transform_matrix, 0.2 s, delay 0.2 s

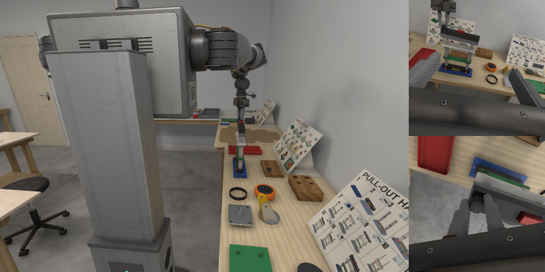R 651 -377 1079, 0 0 -100, -85 -53 0, 23. L 469 73 1183, 0 -99 -15, -100 0 0, 110. Base. Camera -523 -279 1353, 94 11 -33, 11 -99 -2
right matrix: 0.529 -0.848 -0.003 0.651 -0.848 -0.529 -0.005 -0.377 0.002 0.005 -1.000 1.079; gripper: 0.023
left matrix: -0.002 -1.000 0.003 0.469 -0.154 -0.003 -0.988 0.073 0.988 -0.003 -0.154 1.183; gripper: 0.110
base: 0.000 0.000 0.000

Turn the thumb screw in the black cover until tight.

right matrix: -0.310 -0.951 -0.004 0.650 -0.951 0.310 0.006 -0.377 -0.004 0.005 -1.000 1.079; gripper: 0.000
left matrix: -0.002 -1.000 0.003 0.469 -0.155 -0.002 -0.988 0.072 0.988 -0.002 -0.155 1.182
